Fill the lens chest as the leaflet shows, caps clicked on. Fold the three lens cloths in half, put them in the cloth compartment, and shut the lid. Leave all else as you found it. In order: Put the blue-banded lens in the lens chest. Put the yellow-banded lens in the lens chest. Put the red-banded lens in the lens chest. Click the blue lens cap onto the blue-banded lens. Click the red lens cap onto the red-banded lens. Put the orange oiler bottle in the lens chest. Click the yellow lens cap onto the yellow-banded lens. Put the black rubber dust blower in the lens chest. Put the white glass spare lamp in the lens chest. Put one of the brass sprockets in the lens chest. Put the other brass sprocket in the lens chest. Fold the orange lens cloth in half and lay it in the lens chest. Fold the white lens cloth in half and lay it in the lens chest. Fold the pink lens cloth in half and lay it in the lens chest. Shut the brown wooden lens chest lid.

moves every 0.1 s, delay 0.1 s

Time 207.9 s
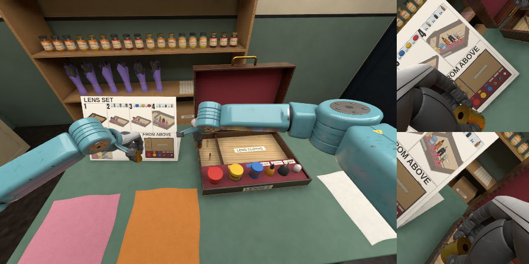C542 R502611358500600500484500599021t515528624i522563625m504565625e572550306 L446611342500600500489500401022t515473624i521437625m504435625e386574267 E495542

B513465505
B509474504
B506483503
B502493501
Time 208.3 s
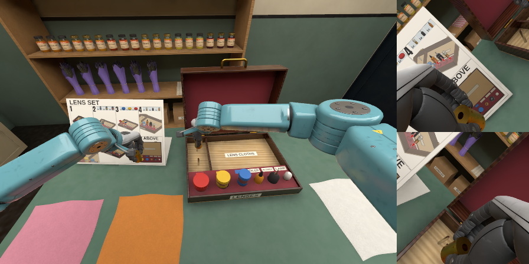C542 R502611358499600499484500599022t515528624i521563625m504565625e573550307 L445611342500600500489500401022t515473624i521437625m504435625e388574267 E495542

hold
hold
hold
hold
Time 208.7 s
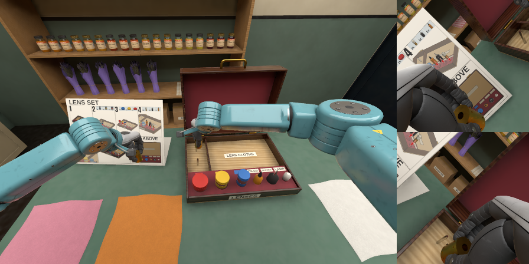C542 R502611358500600500484500599022t515528624i521563625m504565625e575550308 L446611342500600501489501401022t515473624i521437625m504435625e390574268 E495542

hold
hold
hold
R500500502
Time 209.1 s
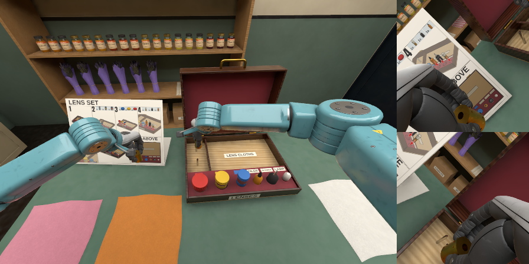C542 R502611358500600500484500599022t515528624i521563625m504565625e575550308 L446611342500600500489501401022t515473624i521437625m504435625e389574268 E495542

R500502504500501500500
R498504507
R498505511500502500500t500515496
R497507516500503500500
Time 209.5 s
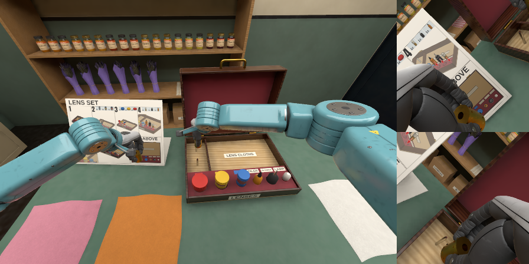C542 R502612361500600500485500599022t515528624i521563625m504565625e573550308 L446611342500600500489501401022t515473624i521437625m504435625e389574268 E495542

R497509520501503500500
R496511523501503500500
R496512524500504500500
R497514520500503500500
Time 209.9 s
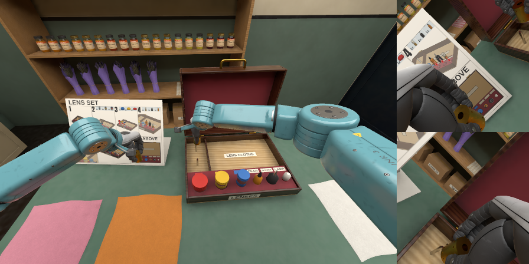C542 R500617371500600499491501600022t515528624i521563625m504565625e564554309 L446611342500600500489501401022t515473624i521437625m504435625e389574268 E495542

R498514516501502500500
R499515510
R500513505
R500509502
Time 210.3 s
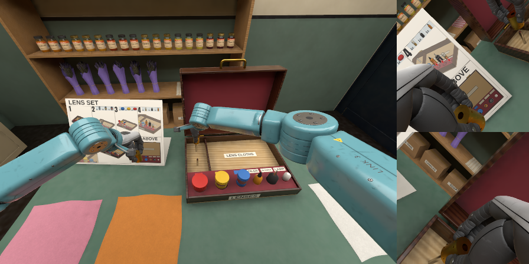C542 R500623375500600500492500600022t515528624i521563625m504565625e560556308 L446611342500600500489501401022t515473624i521437625m504435625e389574268 E495542

R500506501
hold
hold
hold
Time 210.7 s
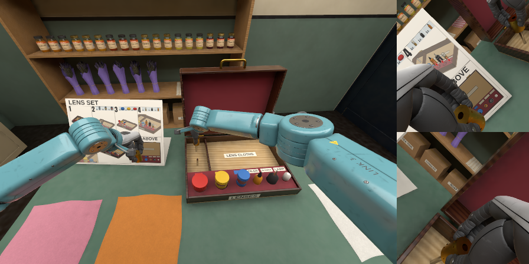C542 R500625376500600500492500600022t515528624i521563625m504565625e559558308 L446611342500600500489501401022t515473624i521437625m504435625e389574268 E495542

hold
R500500500
R500502500
R499503500
R499504500
R500504500
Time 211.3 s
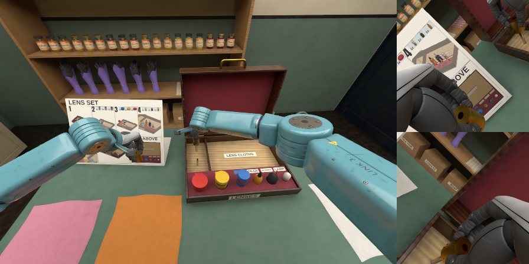C542 R500626376500600500493500600022t515528624i521563625m504565625e558558308 L446611342500600500489500401022t515473624i521437625m504435625e389574268 E495542

R500504500
R500503500
R500503500
R501504500
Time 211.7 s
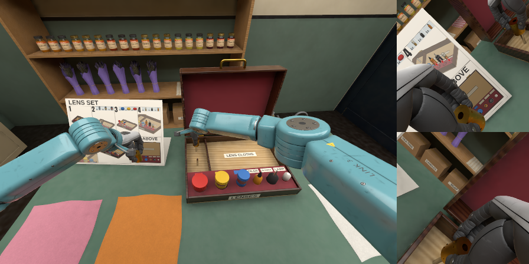C542 R500627376500600500492500600022t515528624i521563625m504565625e557560307 L446611342500600500489501401022t515473624i521437625m504435625e389574268 E495542

R500505500
R500505500
R500505499
R500505500
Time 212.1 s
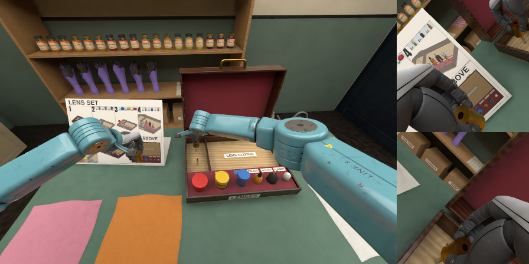C542 R500629376500600500492500600022t515528624i521563625m504565625e557560307 L446611342500600500489501401022t515473624i521437625m504435625e389574268 E495542

R500505500
R500505500
R500506500
R500506500
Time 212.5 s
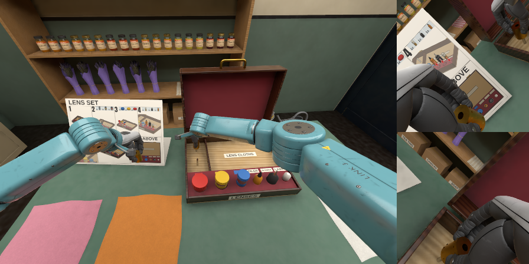C542 R500632376500600500493500600022t515528624i521563625m504565625e556562307 L446611342500600500489501401022t515473624i521437625m504435625e389574268 E495542

R500506500
R500505500
R500505500
R500505500
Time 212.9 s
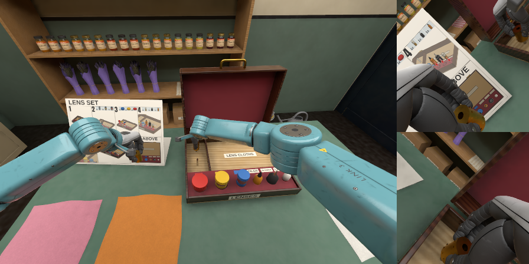C542 R500634376500600500492500600022t515528624i521563625m504565625e555563306 L446611342500600500489501401022t515473624i521437625m504435625e389574268 E495542

R500506500
R500506500
R500506500
R500505500
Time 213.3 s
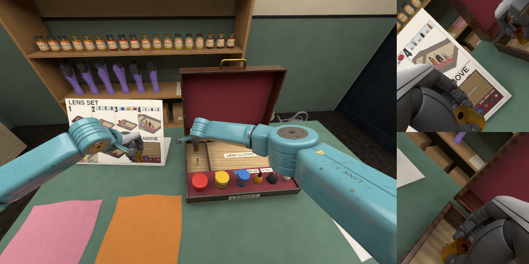C542 R500637376500600500492500600022t515528624i521563625m504565625e554565305 L446611342500600500489501401022t515473624i521437625m504435625e389574268 E495542

R500505500
R500504500
R500504500
R500503500
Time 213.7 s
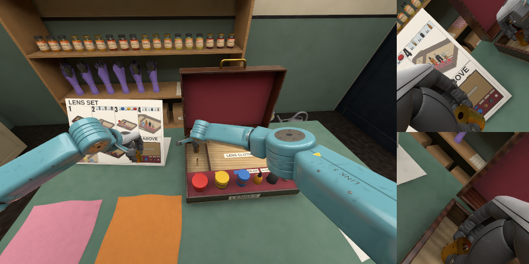C542 R500639376500600500492500600022t515528624i521563625m504565625e553566305 L446611342500600500489501401022t515473624i521437625m504435625e389574268 E495542

R500504500
R500500500
hold
R500500500
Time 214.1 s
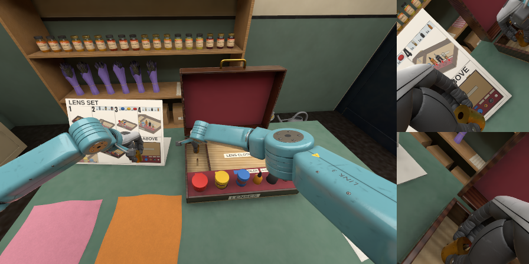C542 R500639376500600500492500600021t515527624i521563625m504565625e553566305 L446611342500600501489501401022t515473624i521437625m504435625e389574268 E495542

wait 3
Rt500509498i500495499m500496499
Rt500502500i500499500m500499500
Rt500499500i500501500m500501500
Rt500499500i500502500m500502500
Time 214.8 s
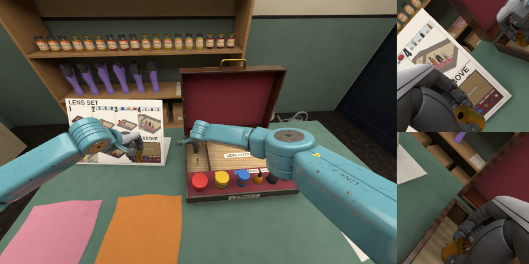C542 R500639376500600500492500600023t515527624i522563626m504565625e553566305 L446611342500600501489501401022t515473624i521437625m504435625e389574268 E495542

Rt500498500i500502500m500502500
Rt500498500i500503500m500503500
Rt500493500i500509500m500507500
Rt500495500
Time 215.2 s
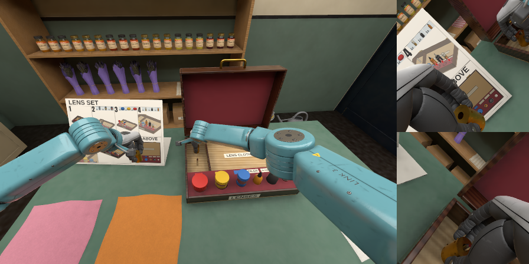C542 R500639376500600500492500600027t515524625i522566626m504568625e553566305 L446611342500600500489501401022t515473624i521437625m504435625e389574268 E495542

hold
hold
Ri499501500
hold
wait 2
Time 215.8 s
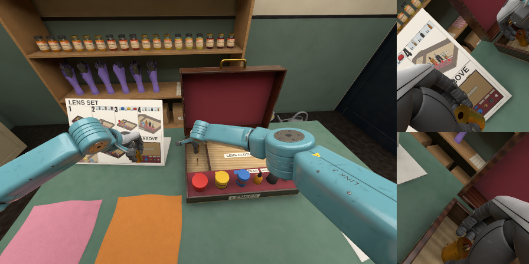C542 R500639376500600500492500600040t515519625i521574626m504574625e553566305 L446611342500600500489501401022t515473624i521437625m504435625e389574268 E495542

R500498500 L502500500t502484496m501506498
R500495499 L504500501
R500489499 L508500502
R500484500 L512500502
R500478500 L516501503
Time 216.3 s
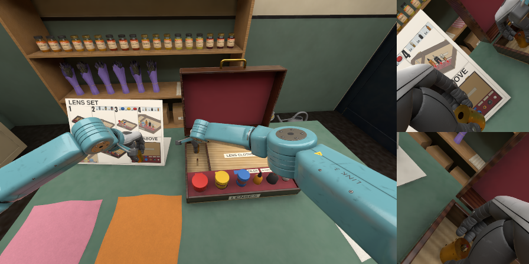C542 R500637376500600500493500600040t515519625i521574626m504574625e554565306 L447611342500600500489501401022t515473624i521437625m504435625e391575269 E495542

R500474499 L520501504
R501470499 L523501505
R501468499499500499500 L525501505
R502468498 L525501506
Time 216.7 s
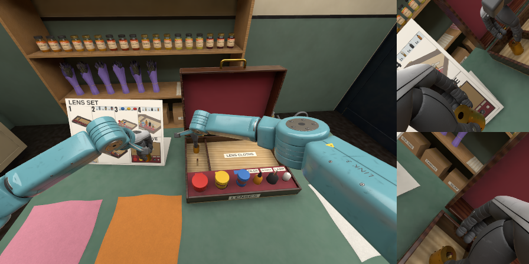C542 R500625375500600500493500600040t515519625i521575626m504574625e559557308 L457612344500600500489500401022t515473624i521437625m504435625e398577275 E495542

R503470496 L526501506
R509476492 L526502505
R514482488500498500500 L526501505
R520488485500497500500 L526501505
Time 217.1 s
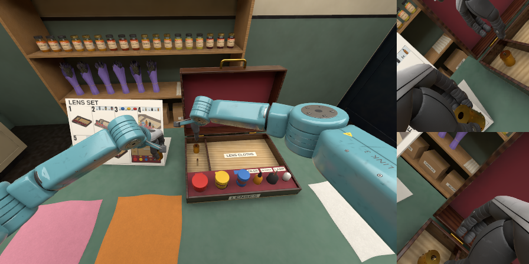C542 R501614374500600500493500600040t515519625i521575626m504574625e563552309 L466612346500600500489500401022t515473624i521437625m504435625e405579279 E495542

R524492482500497500500 L526501505
R526496480499497500500 L526501505
R526497479499497500500 L526501506e521498511
R526496479500497500500 L526502506e521497511
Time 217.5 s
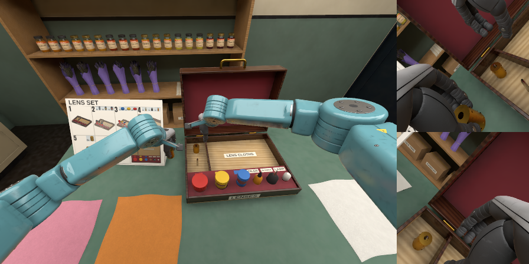C542 R511611366500600500488500599040t515519625i521575626m504574625e578549308 L477613348500600500489500401022t515473624i521437625m504435625e414580284 E495542

R527496479500497500500 L526502505
R527497479499497500500 L526501505
R527497479499497500500 L525501505
R526496480499497500500 L524503505
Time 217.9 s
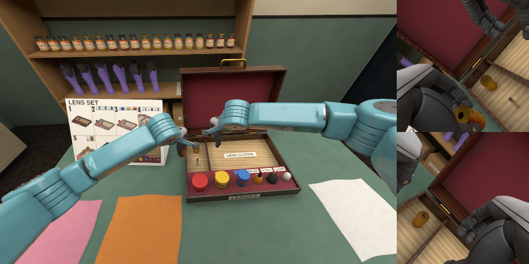C542 R522609357500600500484500599040t515519625i521575626m504574625e592547303 L488614350500600500489500401022t515473624i521437625m504435625e424579288 E495542

R526496480500497500500 L523505505
R526497479500497499500 L520507505
R527497479499497499500 L517510505500499500500
R525496481499498500500 L513514505
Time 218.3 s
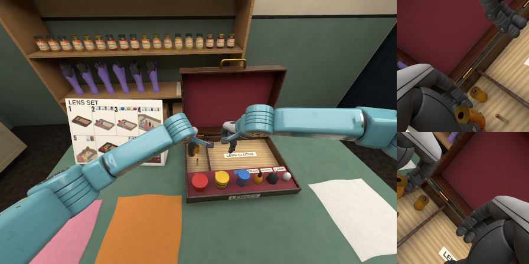C542 R534607347501600500479500598040t515519625i521575626m504574625e608545294 L498617353500600500490500401022t515473624i521437625m504435625e435579290 E495542

R522497482500498500500 L510516504500500500500
R518498485500498500500 L506515503
R515498489499498500500 L504512502
R510498493 L502509502
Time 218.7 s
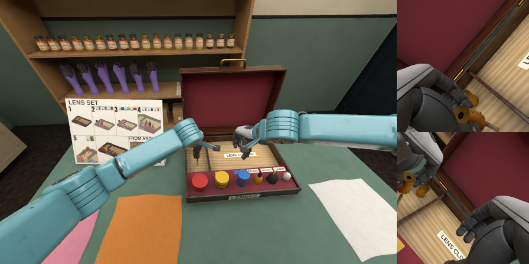C542 R542606341500600500476500597040t515519625i521575626m504574625e615545288 L502622354500600500490500401022t515473624i521437625m504435625e438580289 E495542

R506499496 L502505502
R503500498
L500500500
hold
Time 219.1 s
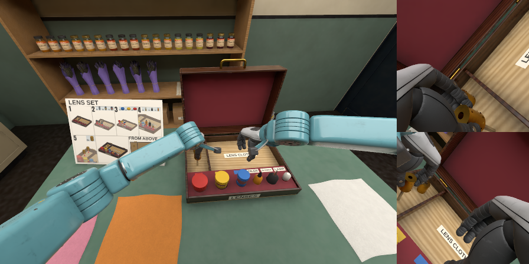C542 R545606339500600500475500597040t515519625i521575626m504574625e618544285 L503625355500600500490500401022t515473624i521437625m504435625e440581289 E495542

hold
L500501500
L500502500
L499504500
L499504500
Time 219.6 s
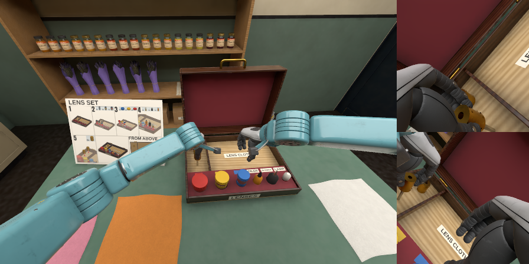C542 R545606339500600499475501597040t515519625i521575626m504574625e618544285 L503625355500600500490500401022t515473624i521437625m504435625e440581289 E495542

L500504500
L500504500
L500504500
L500504500
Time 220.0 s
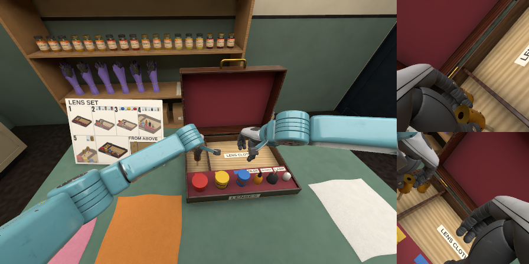C542 R545606339500600499475501597040t515519625i521575626m504574625e618544285 L503627355500600500490500401022t515473624i521437625m504435625e440582288 E495542

L500504500
L500504500
L500505500
L500505500
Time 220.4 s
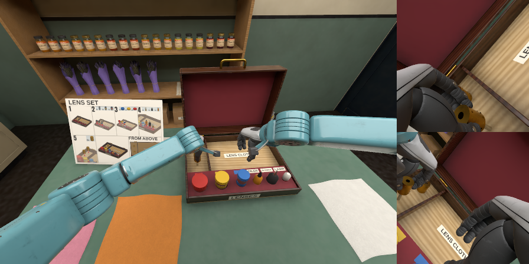C542 R545606339500600499475501597040t515519625i521575626m504574625e618544285 L503629355500600500490500401022t515473624i521437625m504435625e440583288 E495542

L500505500
L500505500
L500506500
L500506500
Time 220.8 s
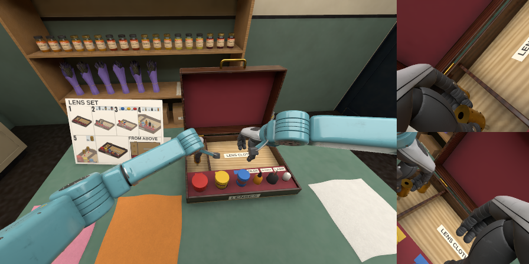C542 R545606339500600499475501597040t515519625i521575626m504574625e618544285 L503632355500600500490500401022t515473624i521437625m504435625e440584287 E495542

L500506500e500499501
L500505499
L500505500
L500505500
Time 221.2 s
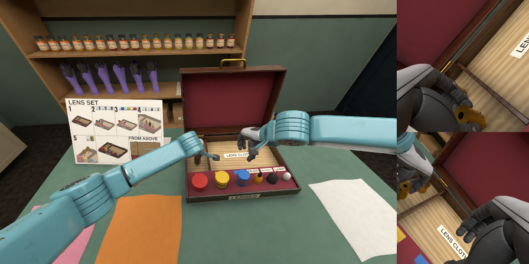C542 R545606339500600499475501597040t515519625i521575626m504574625e618544285 L503634355500600500490500401022t515473624i521437625m504435625e440584287 E495542

L500506500
L500506500
L500506500
L500505500
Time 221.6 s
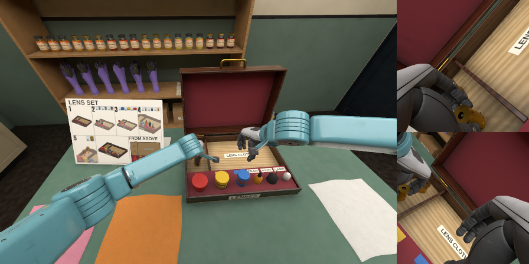C542 R545606339500600499475501597040t515519625i521575626m504574625e618544285 L503637355500600500490500401022t515473624i521437625m504435625e441585287 E495542

L500505500
L500504500
L500504500
L500504500
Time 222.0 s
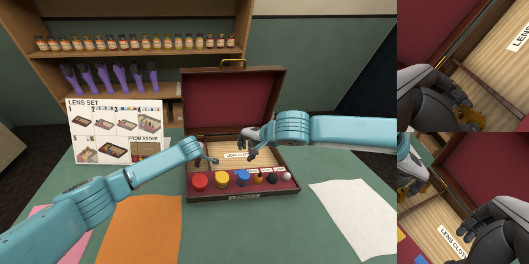C542 R545606339500600499475501597040t515519625i521575626m504574625e618544285 L503639355500600500490500401022t515473624i521437625m504435625e441586286 E495542

L500503500
L500500500
hold
hold
hold
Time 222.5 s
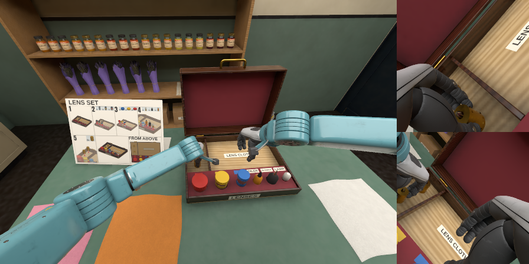C542 R545606339500600499475501597040t515519625i521575626m504574625e618544285 L503639355500600500490500401022t515473624i521437625m504435625e442586286 E495542

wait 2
Li499510497m501505498
Lt500493498i499505499m500502499
Lt500501500i500499500m499500500
Lm500499500
Lt500501500i500498500m500498500
Lt500502500i500498500m500498500
Lt500503500i500497500m500497500
Lt500507500i500491500m500493500
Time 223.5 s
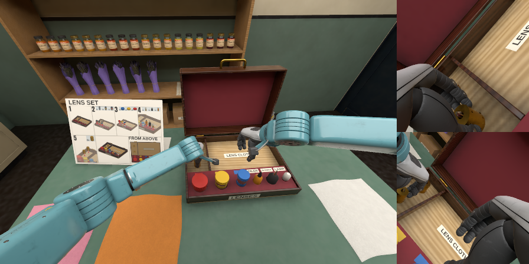C542 R545606339500600499475501597040t515519625i521575626m504574625e618544285 L503639355500600500490500401028t515476624i521434626m504433625e442586286 E495542

Lt500505500
Lt500503500
Lm500498500
hold
hold
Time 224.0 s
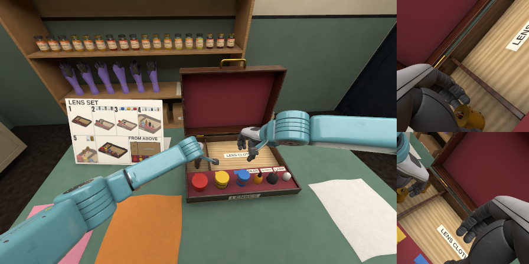C542 R545606339500600499475501597040t515519625i521575626m504574625e618544285 L503639355500600500490500401041t515481624i521426626m504426625e442586286 E495542

Lt500499500
L500500499
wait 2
Ri500499500
R499500500t501498500i500502500m500502500 L500497500t500502500i500498500m500498500
R497501501 L500493500
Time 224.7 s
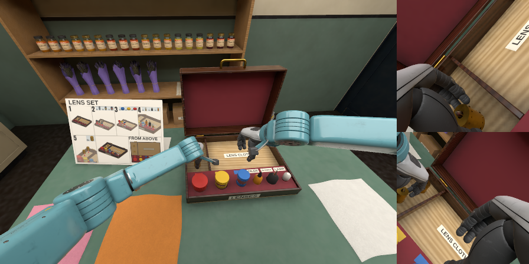C542 R545606339500600499475501597040t515519625i521574626m504574625e618544285 L503639355500600500490500401040t515481624i521426626m504426625e441586286 E495542

R494501502500501500500t500498500 L500487501
R491502502500502500500 L500481501
R488503503500502500500 L500473501
R485503503500503500500 L500468500
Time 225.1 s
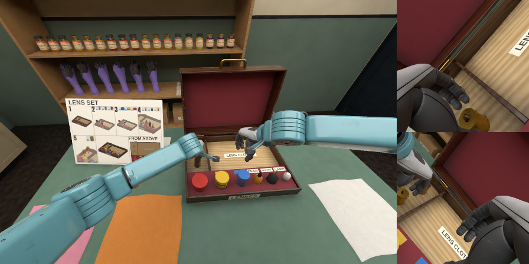C542 R543606339500600499477501597044t515518625i521576626m504576625e616545287 L503634355500600500490500401044t515482624i521424626m504424625e441584287 E495542

R483504504500503500500 L498464499
R481504504500503500500 L495464498
R481504504501503500500 L487471495499498500500
R481504504501503500500 L479479492499496500500e479494501
